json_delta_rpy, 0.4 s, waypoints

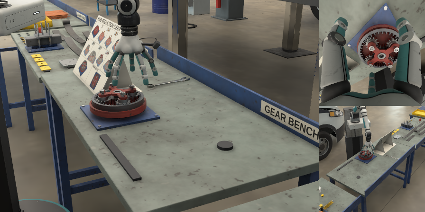R 543 53 139, 0 0 -100, -87 -49 0, 158, tips 0 -91 147, 86 -28 147, 53 72 147, -53 73 147, -86 -28 146. Base. Camera 903 -1338 584, -17 91 -37, 98 18 -2

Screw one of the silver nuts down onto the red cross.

{"arm": {"position": {"x": 0.0, "y": 0.0, "z": 30.0}, "rotation": {"roll": 0.0, "pitch": 0.0, "yaw": 0.2}, "grip": 0.90, "thumb": {"thumb_x": 0.0, "thumb_y": 14.8, "thumb_z": 0.2}, "index": {"index_x": -11.1, "index_y": 3.3, "index_z": 0.2}, "middle": {"middle_x": -6.4, "middle_y": -8.6, "middle_z": 0.1}, "ring": {"ring_x": 6.7, "ring_y": -8.8, "ring_z": -0.4}, "little": {"little_x": 10.8, "little_y": 3.4, "little_z": 0.2}}, "base": {"forward": 0.8, "left": -0.1, "turn_left": 0.0}}
